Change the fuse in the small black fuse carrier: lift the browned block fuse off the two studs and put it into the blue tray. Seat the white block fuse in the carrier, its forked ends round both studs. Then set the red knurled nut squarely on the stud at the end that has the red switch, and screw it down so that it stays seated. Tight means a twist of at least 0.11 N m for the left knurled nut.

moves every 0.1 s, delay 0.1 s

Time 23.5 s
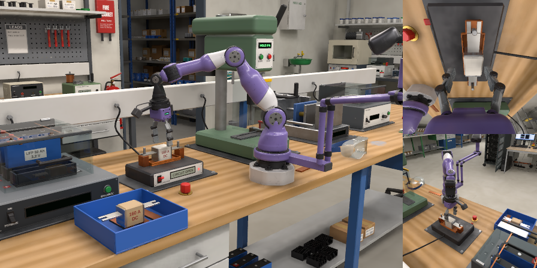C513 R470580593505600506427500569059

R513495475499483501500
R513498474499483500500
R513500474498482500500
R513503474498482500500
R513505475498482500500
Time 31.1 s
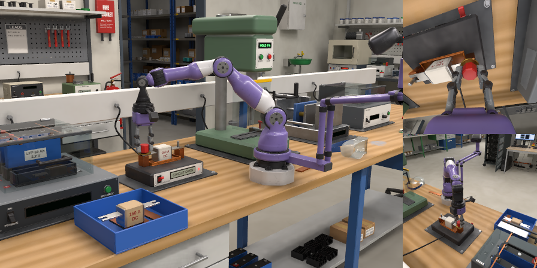C513 R456584584499600500409500458028

R499503499499553500500
R499503499499552500500
R499503499500553500500
R499503499500553500500
R499503499499553500500
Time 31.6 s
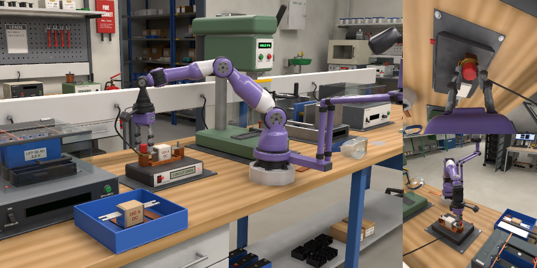C513 R456584584500600500416500554028

R499503499499552500500
R499503499500552500500
R499503499500553500500
R498503499499553501500
R499503500500553501500
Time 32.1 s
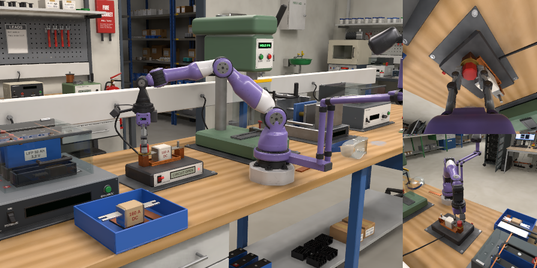C513 R456584584500600500501500600028

R499503500500553501500
R499503500499552501500
R499503500500552500500
R499503500500553500500
R499503500500553501500
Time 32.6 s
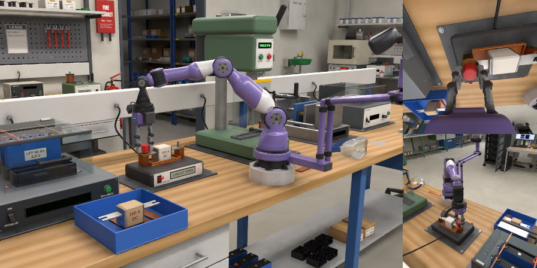C513 R456584584500600500585499553028

R499503500500553501500
R499503500500553500500
R499503500500553500500
R499503500500553501500
R499503500500553501500
